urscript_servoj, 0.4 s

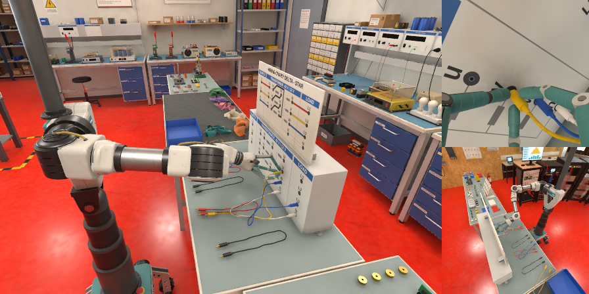R joints 90 21 -125 94 13 -66 -61, 790 -37 971, 89 -6 -46, -46 3 -89, 14, tips 0 -14 199, 12 5 199, -13 5 199. Torso joints 395. Base. Camera 283 -884 1619, 24 85 -48, 96 -28 -1
servoj([1.5770, 0.3691, -2.1863, 1.6455, 0.2332, -1.1542, -1.0731])
rq_move(234)
set_thumb([0.000, -0.014, 0.199])
set_index([0.012, 0.005, 0.199])
set_middle([-0.013, 0.005, 0.199])
set_torso([0.395])
set_base([0.000, 0.000, 0.0000])

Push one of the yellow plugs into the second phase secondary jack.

servoj([1.3239, 0.3486, -2.1918, 1.5084, -0.3504, -1.4100, -0.8584])
rq_move(225)
set_thumb([0.000, -0.016, 0.199])
set_index([0.015, 0.009, 0.201])
set_middle([-0.015, 0.008, 0.200])
